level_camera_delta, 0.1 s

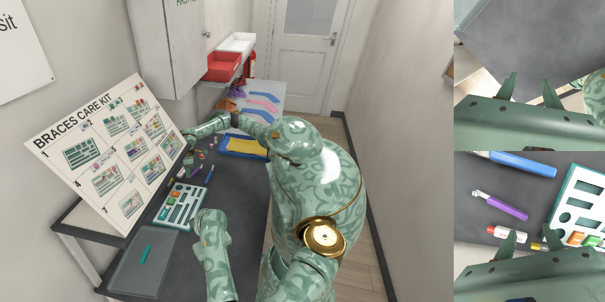R -202 832 927, -10 99 -2, 22 1 -98, 54. L -40 764 412, 2 100 2, 84 -2 53, 50. Base. Camera 887, 0 60 80, 100 0 0

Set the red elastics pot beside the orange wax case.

R508498520501481498500 L500500500
